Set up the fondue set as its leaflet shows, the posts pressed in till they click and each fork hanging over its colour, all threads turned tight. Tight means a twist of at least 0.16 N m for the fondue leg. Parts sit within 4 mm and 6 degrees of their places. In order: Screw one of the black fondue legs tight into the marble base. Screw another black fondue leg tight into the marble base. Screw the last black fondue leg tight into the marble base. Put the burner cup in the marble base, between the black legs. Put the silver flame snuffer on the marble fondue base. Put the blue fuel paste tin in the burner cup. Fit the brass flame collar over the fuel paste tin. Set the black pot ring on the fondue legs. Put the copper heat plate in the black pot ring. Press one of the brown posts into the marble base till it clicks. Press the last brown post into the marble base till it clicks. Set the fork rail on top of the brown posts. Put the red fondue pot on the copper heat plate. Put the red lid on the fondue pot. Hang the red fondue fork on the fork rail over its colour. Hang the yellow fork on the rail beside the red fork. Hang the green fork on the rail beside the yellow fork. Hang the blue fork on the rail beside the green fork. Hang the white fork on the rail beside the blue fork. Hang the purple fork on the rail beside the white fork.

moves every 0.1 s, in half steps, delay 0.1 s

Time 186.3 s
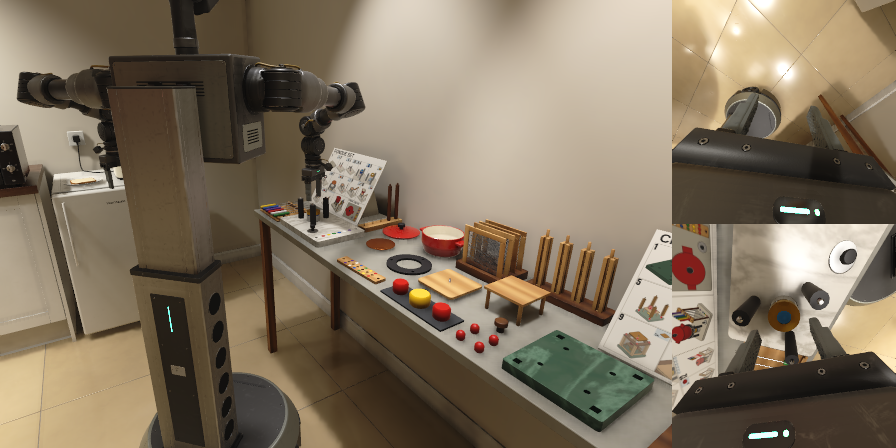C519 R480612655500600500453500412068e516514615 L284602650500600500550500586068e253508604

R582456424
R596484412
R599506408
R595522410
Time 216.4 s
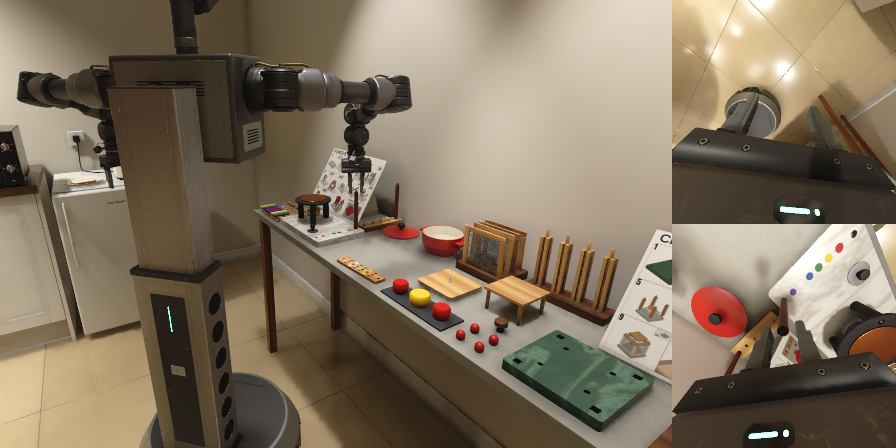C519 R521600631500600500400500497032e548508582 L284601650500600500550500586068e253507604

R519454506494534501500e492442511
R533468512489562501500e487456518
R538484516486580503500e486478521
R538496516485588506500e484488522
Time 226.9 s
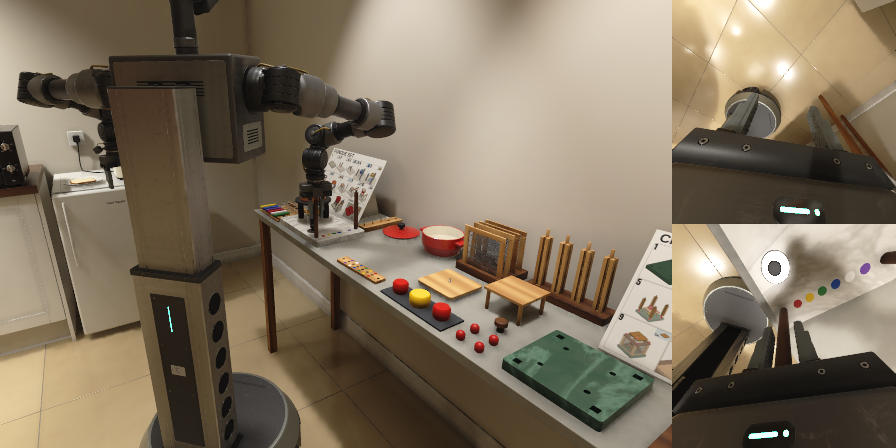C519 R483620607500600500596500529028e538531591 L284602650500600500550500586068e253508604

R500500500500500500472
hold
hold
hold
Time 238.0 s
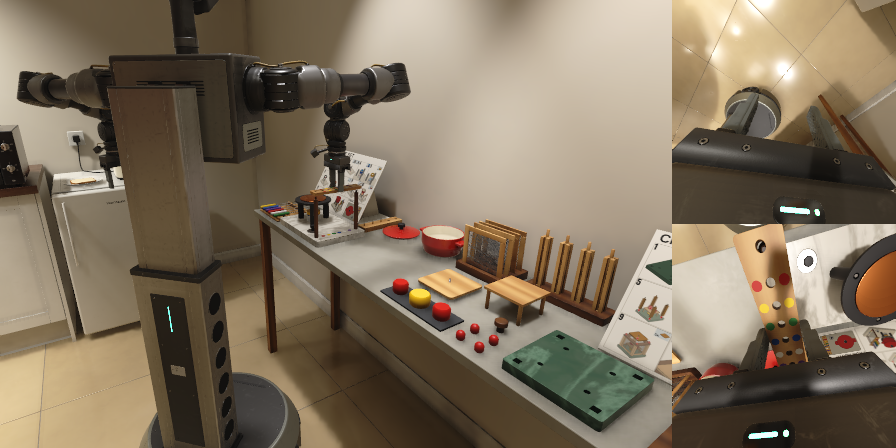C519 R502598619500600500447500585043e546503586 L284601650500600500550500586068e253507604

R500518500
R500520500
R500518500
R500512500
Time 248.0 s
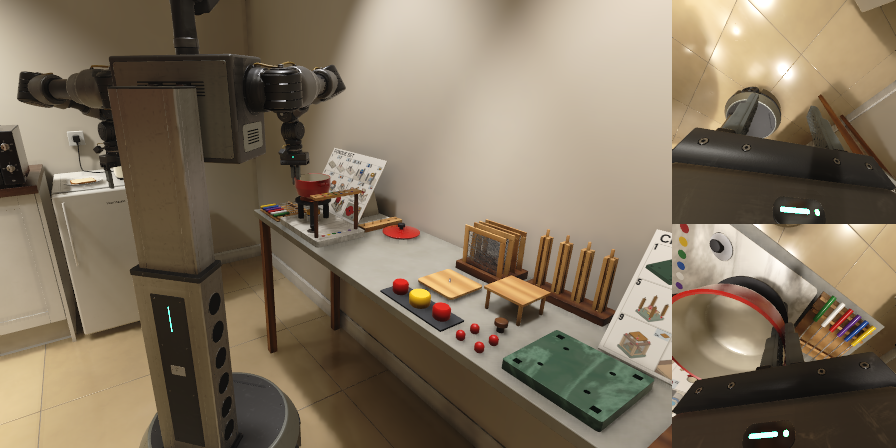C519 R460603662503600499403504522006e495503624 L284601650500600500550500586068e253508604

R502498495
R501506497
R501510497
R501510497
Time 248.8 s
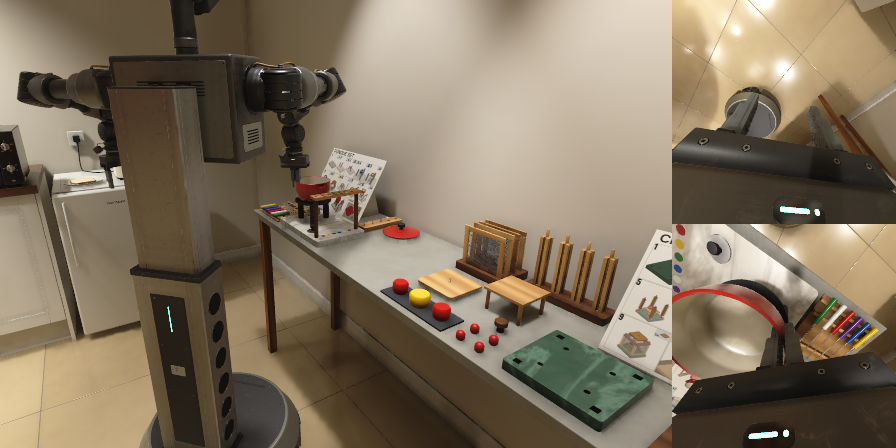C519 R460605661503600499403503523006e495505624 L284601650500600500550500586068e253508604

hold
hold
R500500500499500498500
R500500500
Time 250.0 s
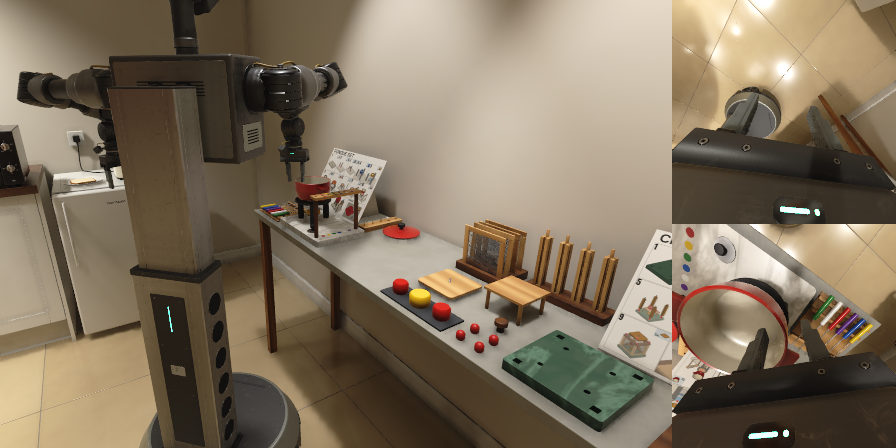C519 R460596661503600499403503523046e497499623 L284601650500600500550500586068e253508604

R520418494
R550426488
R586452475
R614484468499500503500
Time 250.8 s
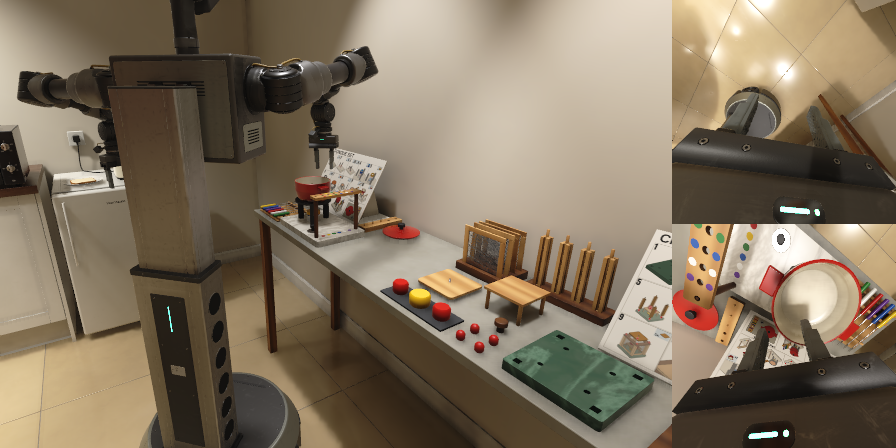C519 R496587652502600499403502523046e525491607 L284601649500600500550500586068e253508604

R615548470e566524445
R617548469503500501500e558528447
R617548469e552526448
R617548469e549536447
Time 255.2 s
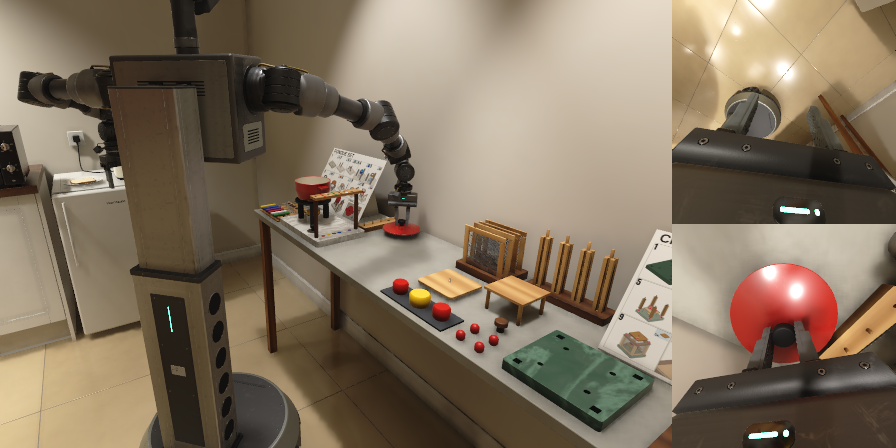C519 R567633633500600500402501522029e542525588 L284601650500600500550500586068e253508604

R471374506
R458376511
R445382515
R433390519
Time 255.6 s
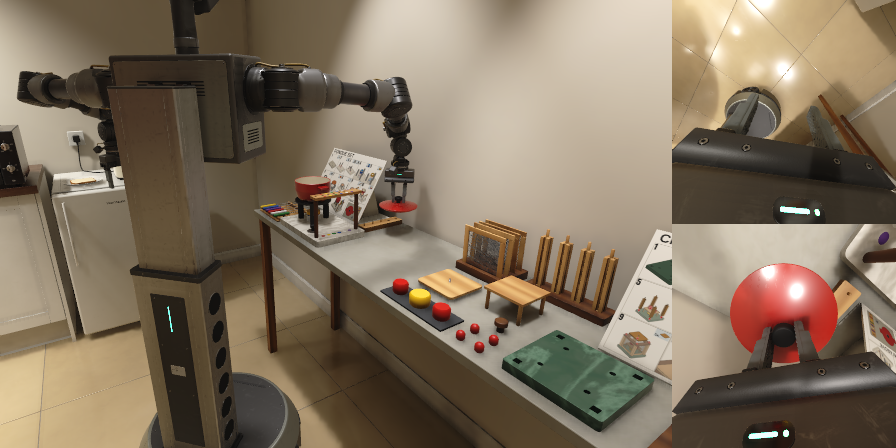C519 R560608635501600500402501522029e548508582 L284601649500600500550500586068e253508604

R423402522e496440505
R410408526e485444519
R399418528e476440528
R396428529e470442534
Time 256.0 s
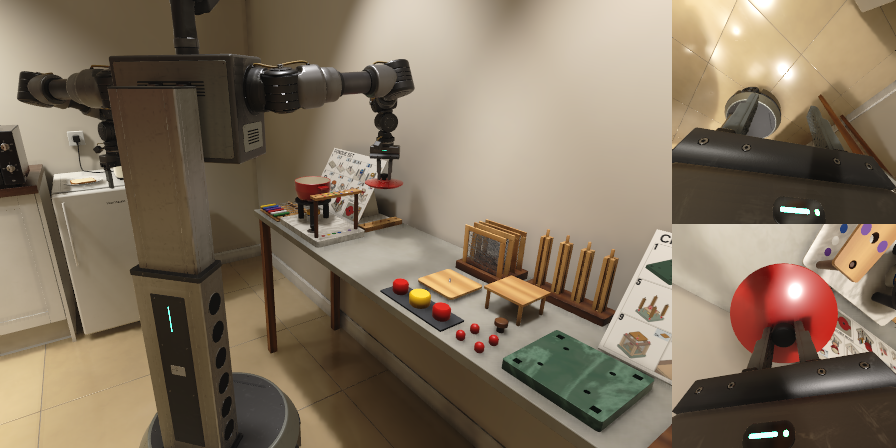C519 R543587640500600500402501522029e546495584 L284601649500600500550500586068e253507604

R394434530e464448539
R390434532e455442544
R391436529e449442545
R390436530e439438547
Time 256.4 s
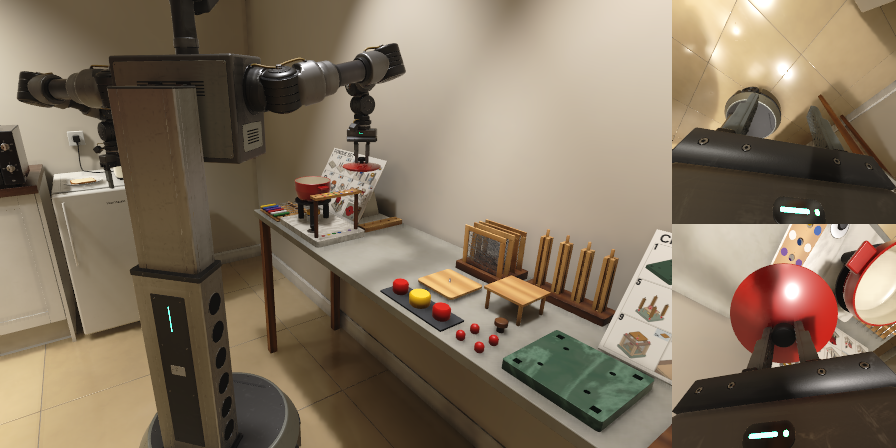C519 R521574646500600500402500522029e537483593 L284601650500600500550500586068e253508604

R390440530e438448546
R390450530e435460548
R383474531e425466550
R388504531e423486556
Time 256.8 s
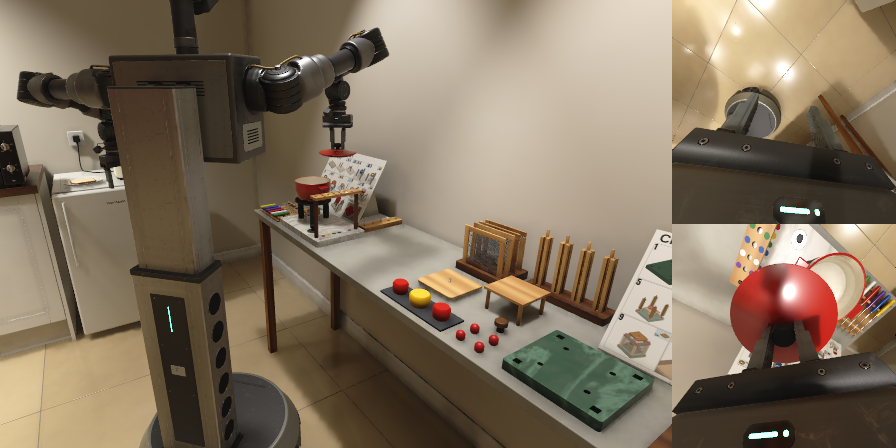C519 R497562653500600500402501522029e523474603 L284601649500600500550500586068e253508604

R407548526e438524555
R431584520e461562550
R463602510
R484596504
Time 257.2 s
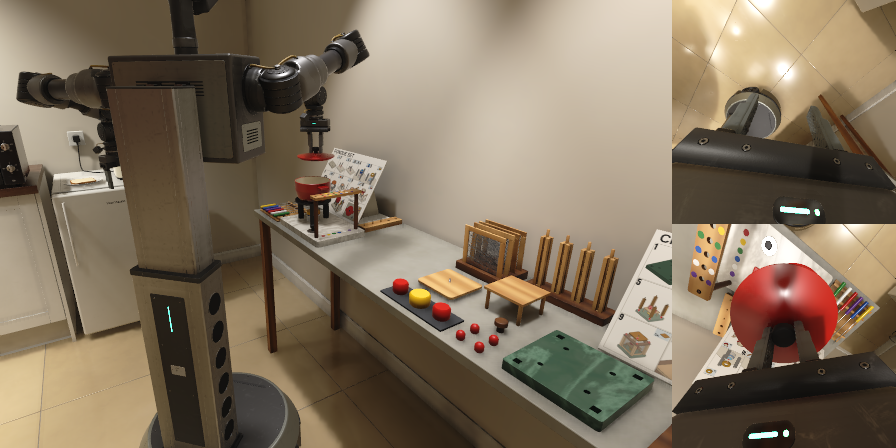C519 R479575658501600499402501522029e513484614 L284602650500600500550500586068e253508604

R497574499
R501548497
R501524497
R500506500
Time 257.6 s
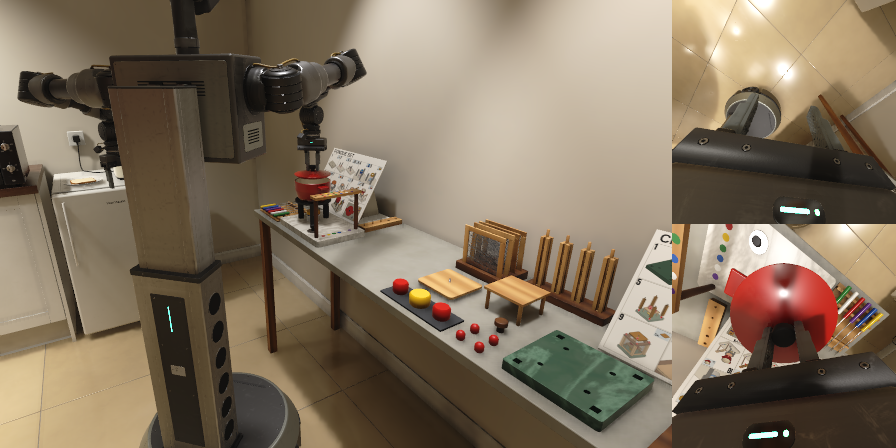C519 R478589658500600499402500522029e512492616 L284601650500600500550500586068e253508604

hold
hold
hold
hold
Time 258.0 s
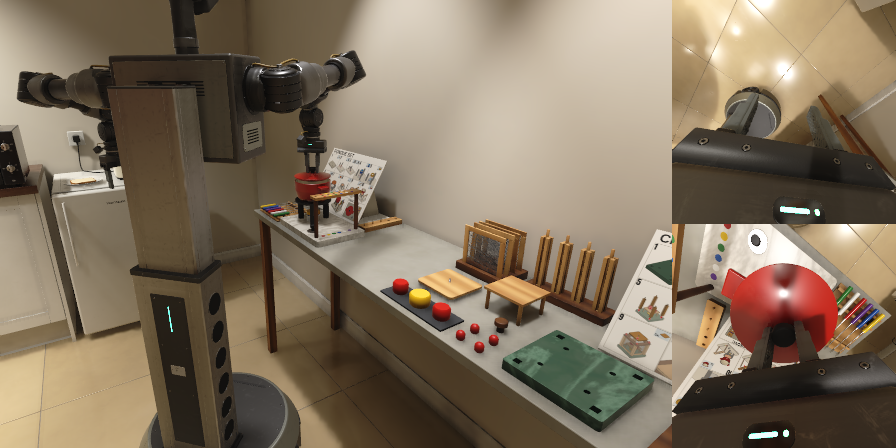C519 R478590658500600499402500522029e512492616 L284601650500600500550500586068e253508604

hold
R501496497
hold
hold
hold
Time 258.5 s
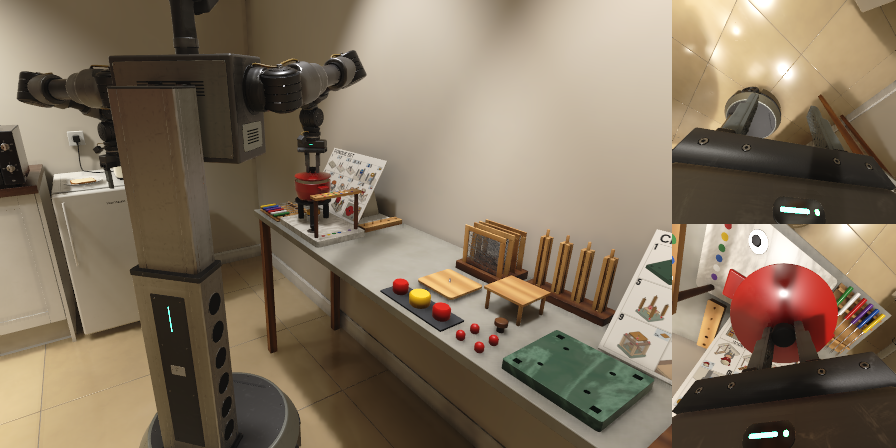C519 R478589658500600499402500522029e512492616 L284601650500600500550500586068e253508604

R499500498
R499502498
R500508500
R500514500
R500516500
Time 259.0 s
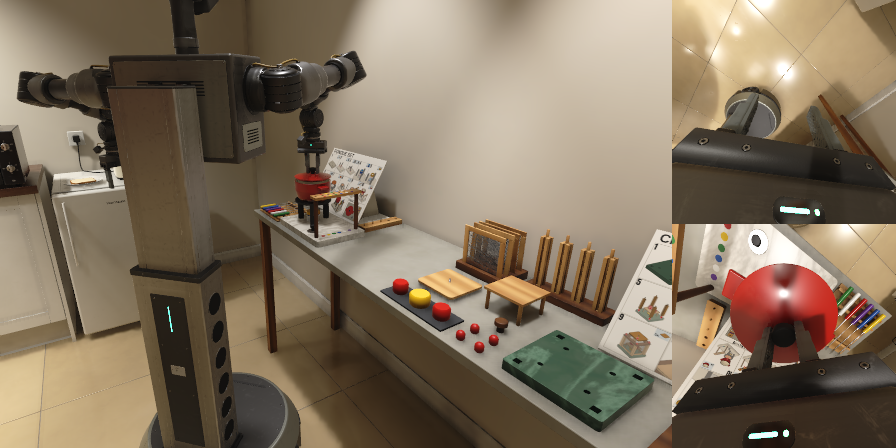C519 R478591658500600499402500522029e512494616 L284601650500600500550500586068e253508604

R500514500
R499508498
hold
hold
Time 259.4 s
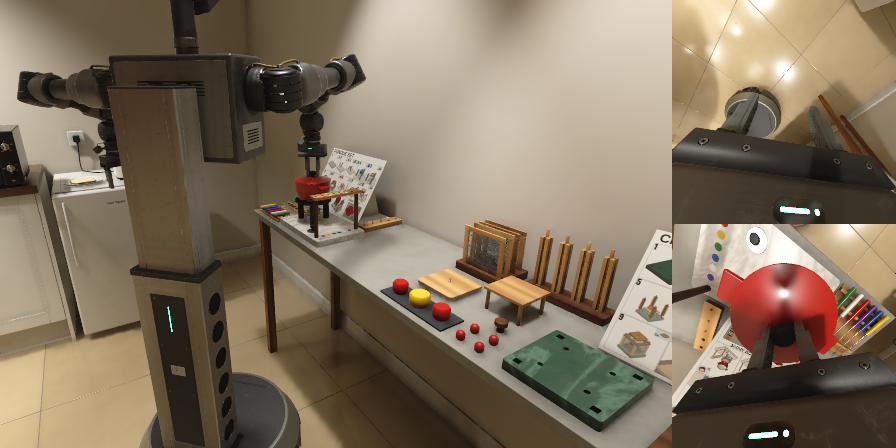C519 R478594658500600499402500522029e512495616 L284601650500600500550500586068e253507604

hold
R502500499502500499511
hold
hold
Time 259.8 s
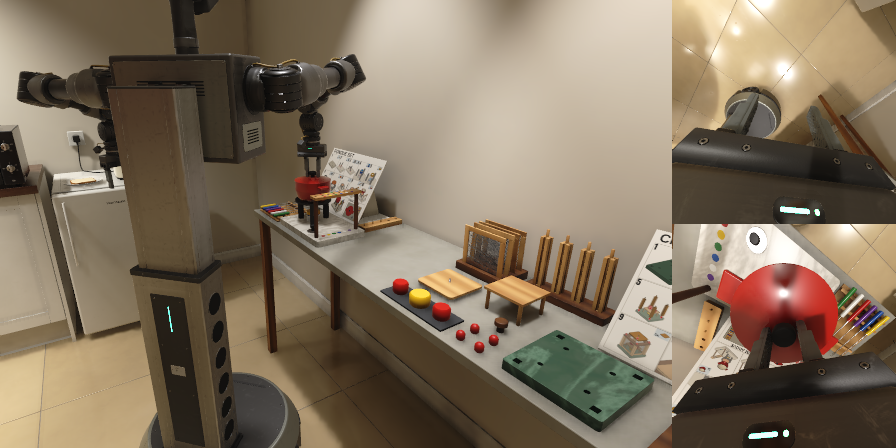C519 R478594658501600500402501522040e512495616 L284601650500600500550500586068e253507604

hold
R500498500
R500484500
R500466500
R500456500
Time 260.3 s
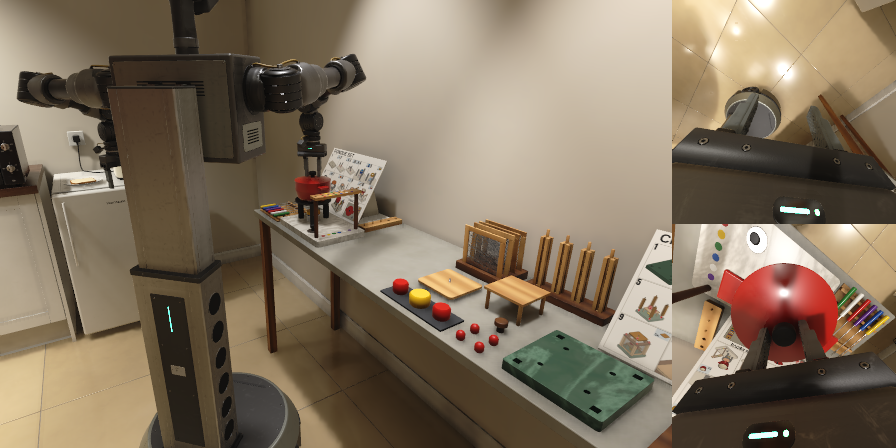C519 R478592658501600500402501522040e512493616 L284601650500600500550500586068e253508604

R500454500
R500462500
R500470500
R500484500
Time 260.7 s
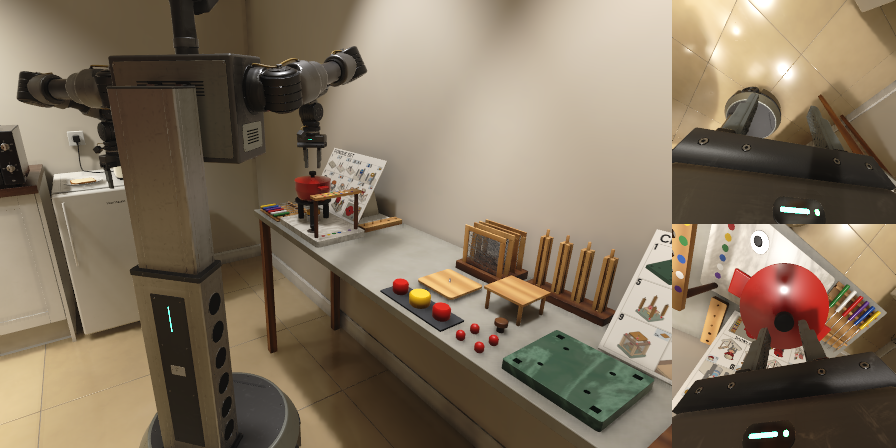C519 R478583658501600500402501522040e513488614 L284601649500600500550500586068e253508604

hold
hold
hold
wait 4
R500500500 B500500497
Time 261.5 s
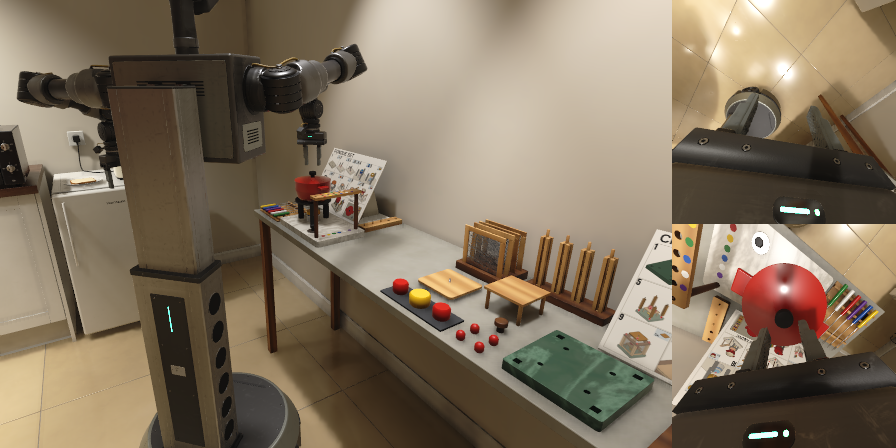C519 R478582658501600500402501522040e513487614 L284601650500600500550500586068e253508604

B500500489
B500500477
L503498501 B500500464
R506502499 L505498502 B500500453
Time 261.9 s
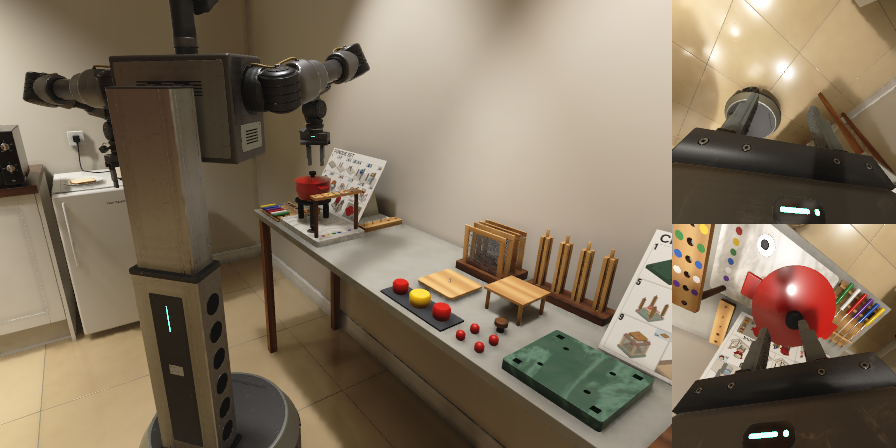C519 R485581653501600500404501528040e517487607 L291602656500600500556500583068e258508612

B500500443
B500500435
R501500497500502500500 L502498499 B500500428
L502498499 B500500425
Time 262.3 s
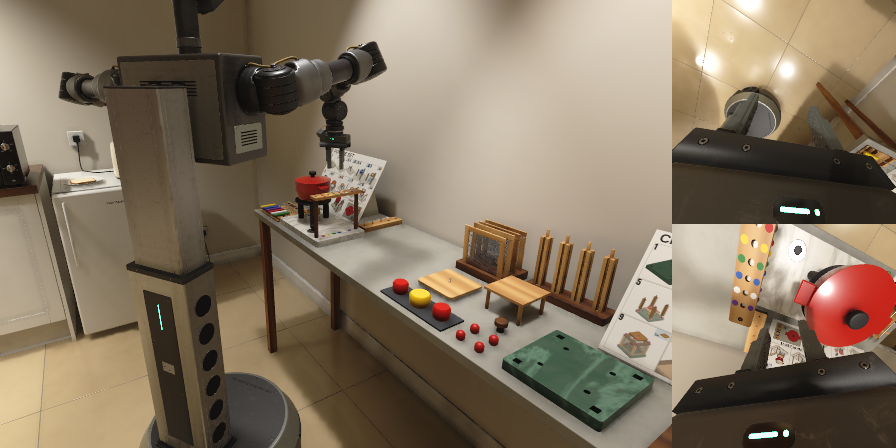C519 R507582635501600500411501545040e530487584 L317601674500600500570500571068e276507638

B500500422
L502500499 B500500422
B500500423
B500500426
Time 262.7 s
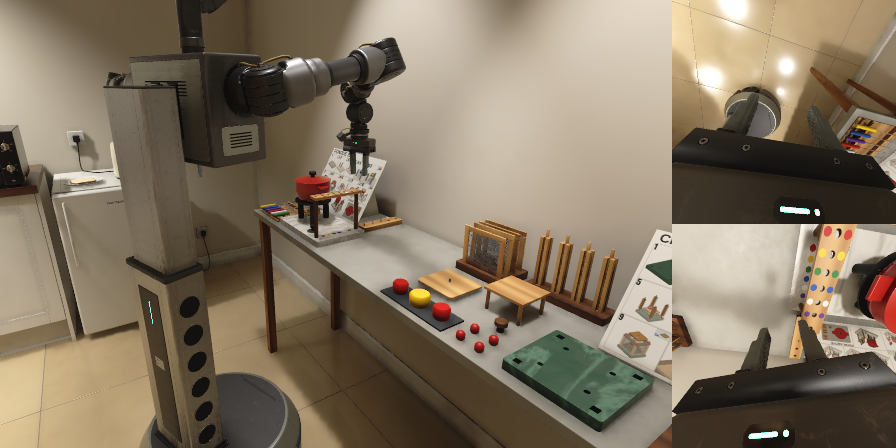C519 R527582607501600500424501565040e538487552 L352601690500600500585500553068e303507664

B500500432
B500500439
B500500448
R498498501 B500500458
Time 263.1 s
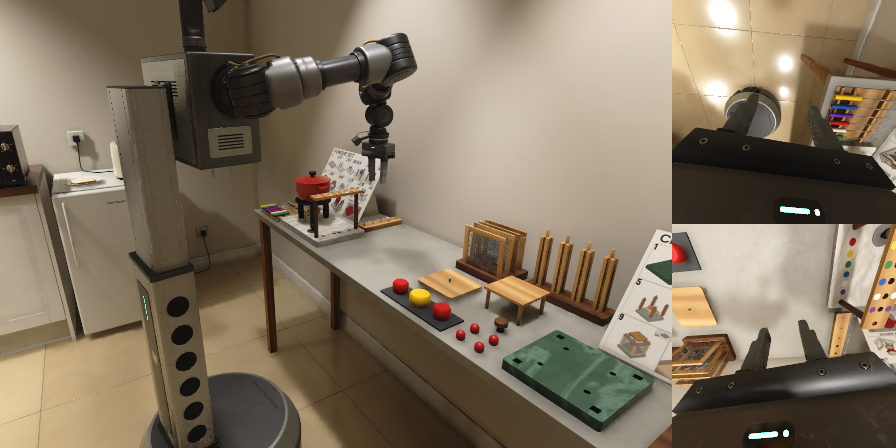C519 R539582582501600500437501578040e539487526 L382601696500600500593500537068e329507679

L496500500 B500500470
B500500482
R497498504 B502500493
R497498504500498500500 L496500502 B512500499
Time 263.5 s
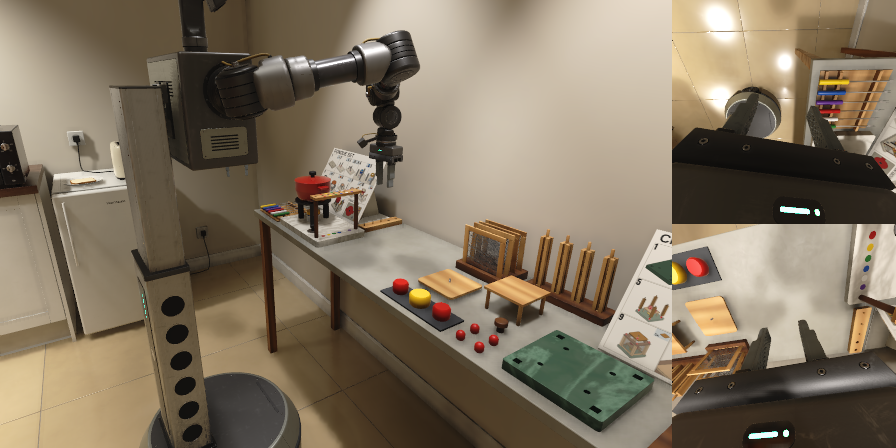C519 R542582573501600500442501582040e539487518 L392601696500600500595500531068e338507683

B528500499
B542500497
B547500496
B543500496
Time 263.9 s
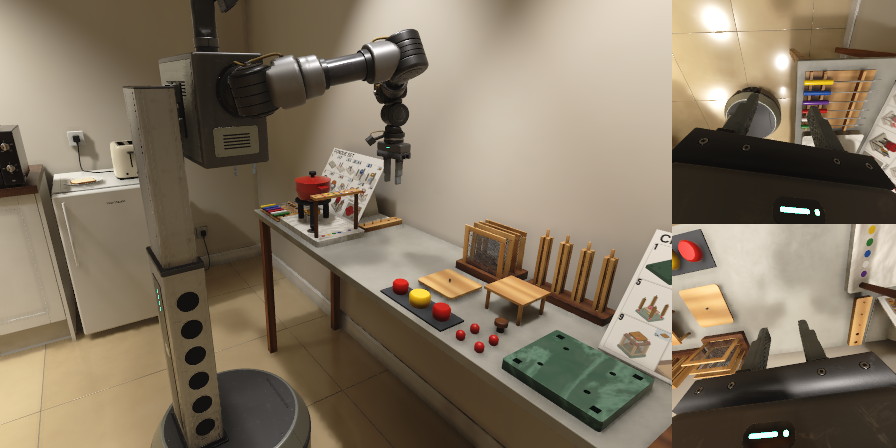C519 R554581582501600500442501582040e551487526 L405601705500600500595500530068e351508692

B531500496
B514500498
hold
hold
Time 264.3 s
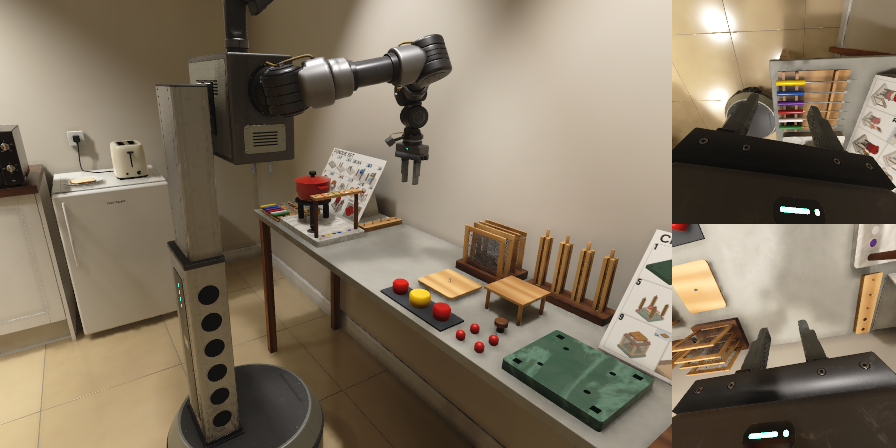C519 R564583586500600499443501582040e558487528 L415602711499600500596501529068e359508696

hold
hold
hold
hold
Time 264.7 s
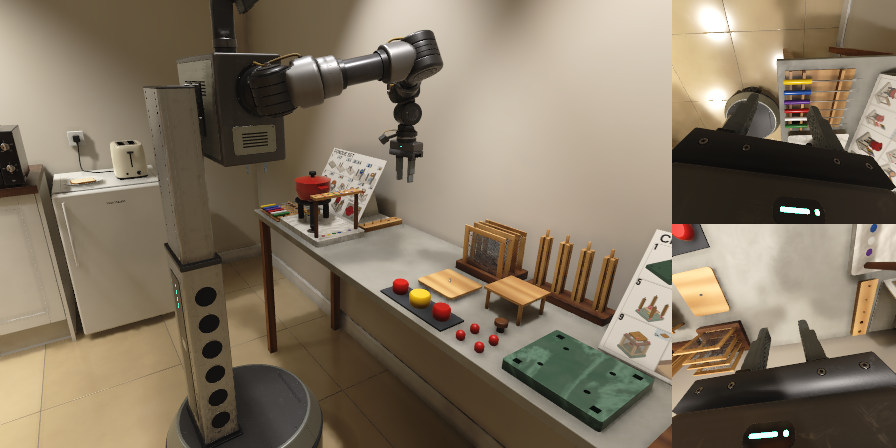C519 R561581585501600500443501582040e557487529 L412601709500600500596500530068e359508696

hold
hold
hold
hold
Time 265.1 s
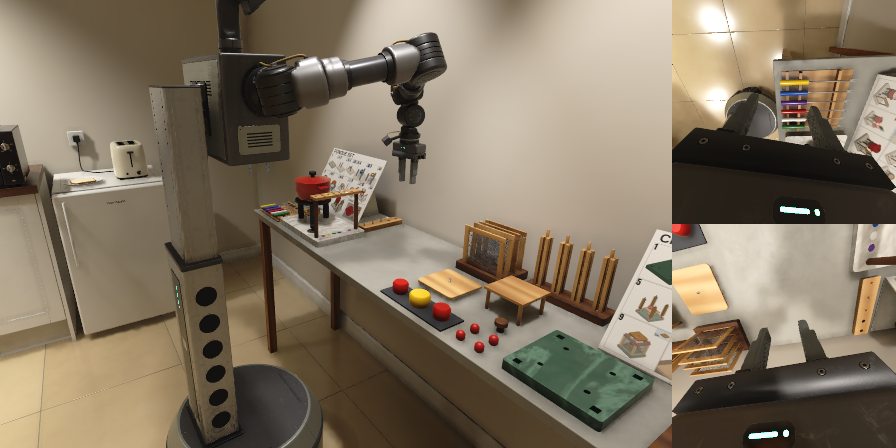C519 R561581585501600500443501582040e558487529 L412601709500600500596500530068e359508697

L514524509506510503460
L522548516516524505460
L523562513529542503460
L522564504541558501460
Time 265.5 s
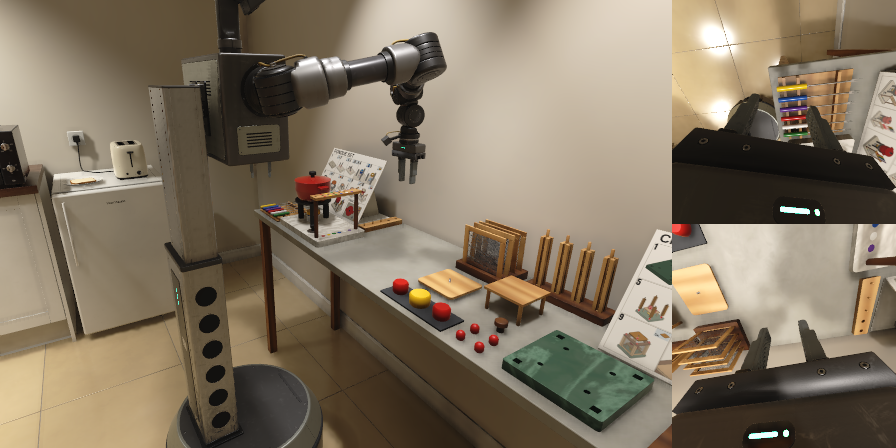C519 R562582585500600500443501582040e558487529 L416610712499599511599500513051e365509699

L519562484546566498468
L516556467545566492500
L512540462537552490500e468532485
L508522467528538490500e461526482
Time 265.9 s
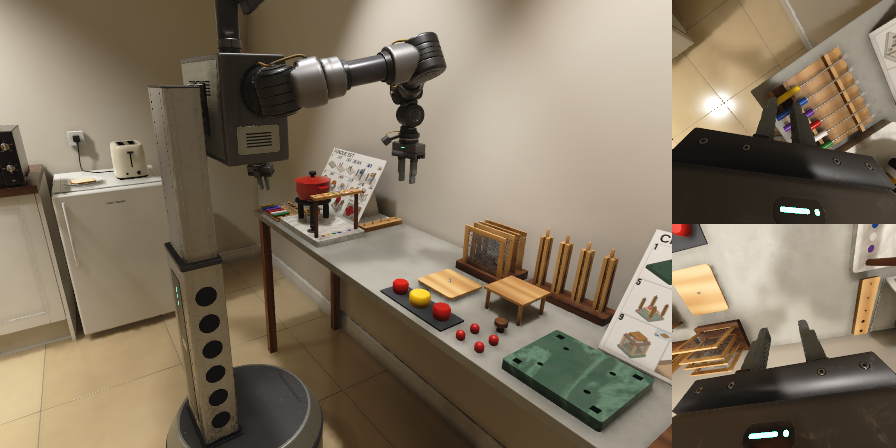C519 R561582585500600500443500582040e558487529 L420622707513591539595500469019e364515698

L507516469521534489500e459520481
L505514470520532490500e466524482
L505514470520532487500e477530485
L505512470519532485500e486538487
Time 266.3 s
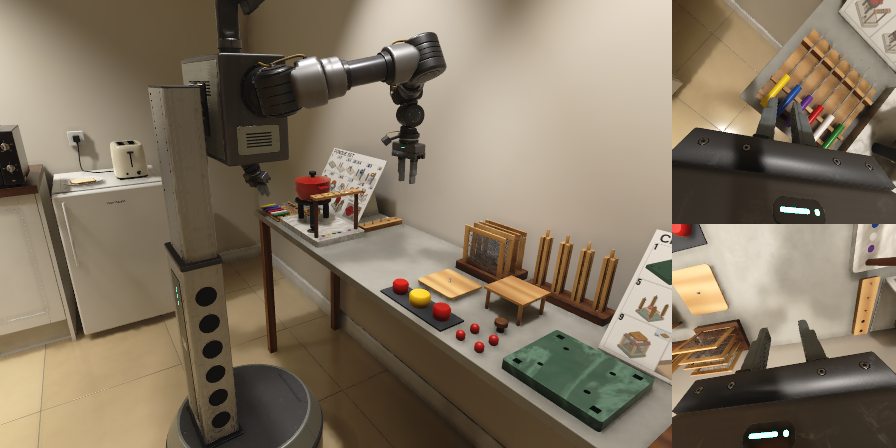C519 R561581585500600500443500582040e558487529 L421625700530583547585500447019e359521695

L505510470519532485500e494546488
L505512470519532485500e501552488
L508516467519534481500e503560485
L511520456521540476500
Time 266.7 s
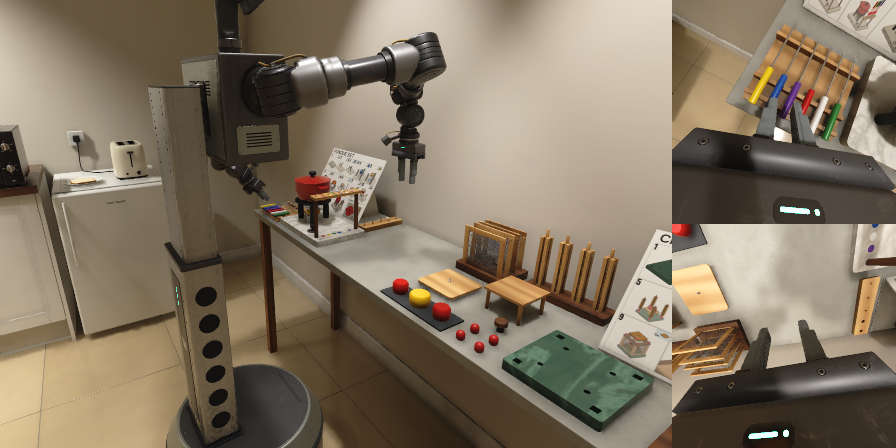C519 R561582585500600500443500582040e558487529 L422628693550573548570499428019e358531692

L513522455518538479500
L515522468512526485500
L511518483507512492500
L508510494503504496500
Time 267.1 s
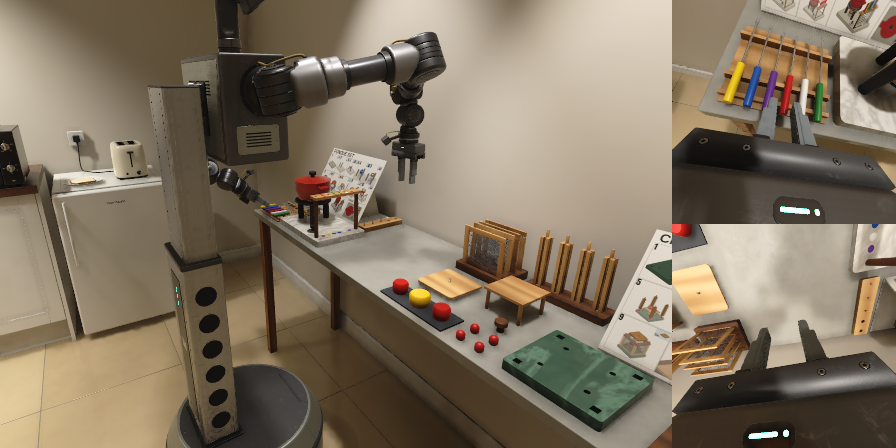C519 R561581585500600500443501582040e558487529 L425633686566562542554500416019e360542689

hold
hold
hold
L514506509
L529516517
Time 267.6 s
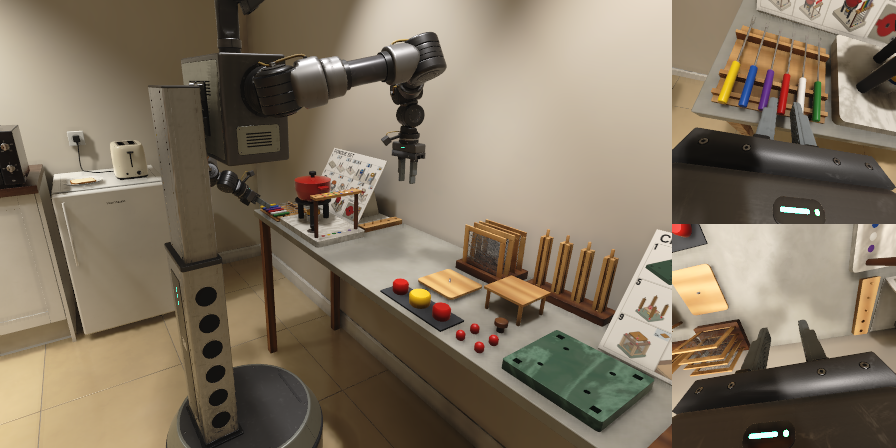C519 R561581585500600500443501582040e558487529 L425634686567561542554500416019e361543689

L538526521
L537530524
L530526518
L518518513
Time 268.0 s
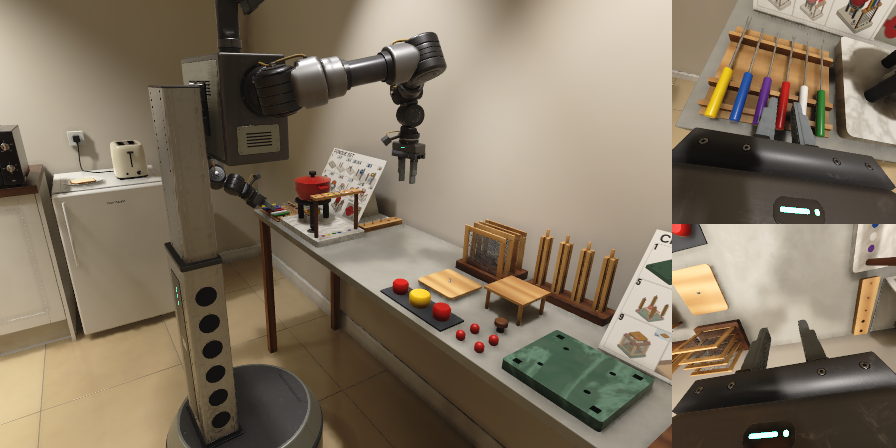C519 R562582585500600500443501582040e558487529 L433639691567561542554500416019e366546690

L509508504
L503502501
hold
hold
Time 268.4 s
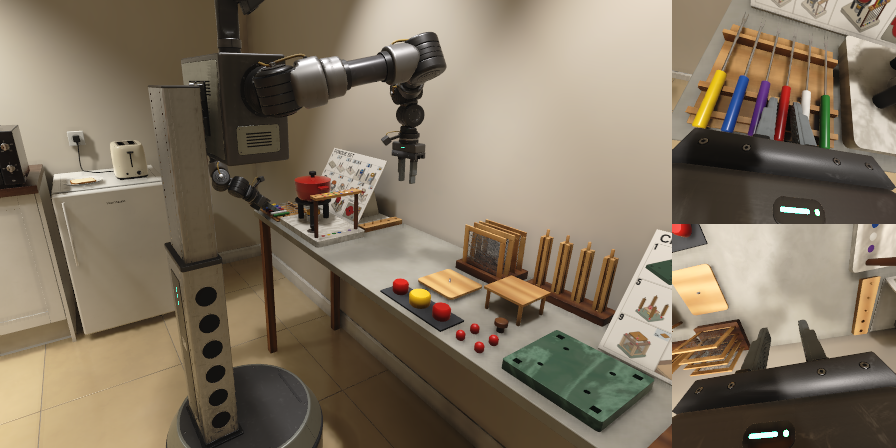C519 R561581585500600500443501582040e558487529 L435641692567561542554500416019e367547690

L500498500498502501480
hold
L500500500500500500500
hold
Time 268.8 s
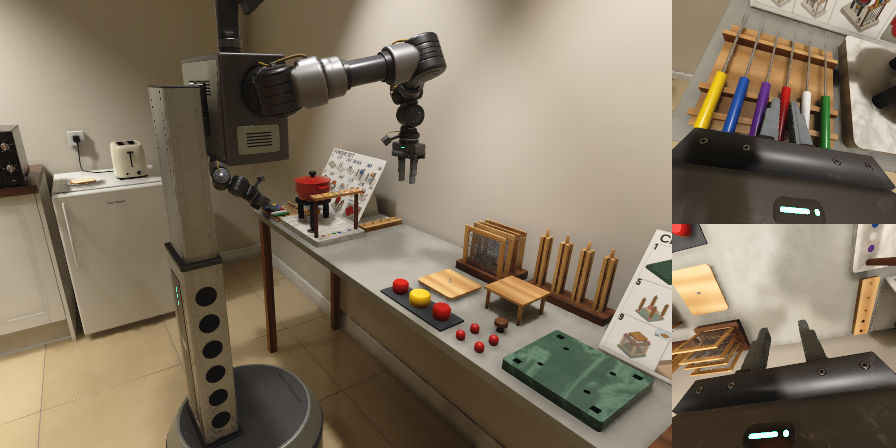C519 R561582585500600500443501582040e558487529 L435641692567562542553500415012e367546690

hold
hold
L499488498
L499464498
L504434500497500504500
